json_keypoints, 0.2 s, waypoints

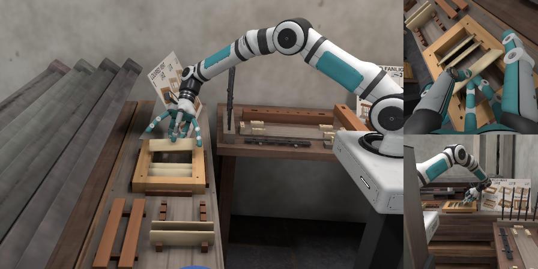R 675 -214 895, 24 68 -69, 1 -72 -70, 4, tips 0 -10 146, 89 -29 145, 6 8 147, -6 8 147, -90 -29 145. Camera 619 901 1446, -3 -90 -43, -100 2 4
{"arm": {"points": [646.2, -295.1, 978.8, 674.5, -205.0, 903.8, 674.7, -222.2, 887.0], "thumb": [0.0, -10.2, 146.0], "index": [89.3, -29.2, 145.3], "middle": [6.0, 7.7, 146.7], "ring": [-6.2, 8.0, 146.7], "little": [-89.5, -29.3, 144.8]}}

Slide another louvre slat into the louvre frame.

{"arm": {"points": [647.2, -299.3, 971.9, 675.7, -209.9, 896.5, 675.8, -224.0, 882.4], "thumb": [0.0, 2.2, 138.8], "index": [89.1, -29.3, 145.4], "middle": [-2.1, -2.7, 139.7], "ring": [1.2, -0.8, 140.0], "little": [-89.3, -29.4, 144.9]}}
